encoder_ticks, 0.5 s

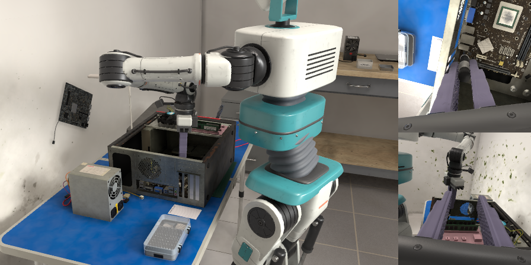R joints 73 57 -94 64 -2 96 -111, 448 -224 353, -23 97 1, 97 23 0, 42. L joints 90 44 -114 130 -104 78 134, 298 189 149, -5 11 -99, 72 -69 -11, 17. Torso joints 390. Base. Camera -555 1032 739, 63 -68 -38, -73 -68 1
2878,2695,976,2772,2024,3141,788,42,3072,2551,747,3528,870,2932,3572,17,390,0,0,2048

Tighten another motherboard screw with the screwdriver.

2877,2694,976,2770,2024,3142,786,42,3082,2544,735,3522,877,2923,3403,0,391,0,0,2048
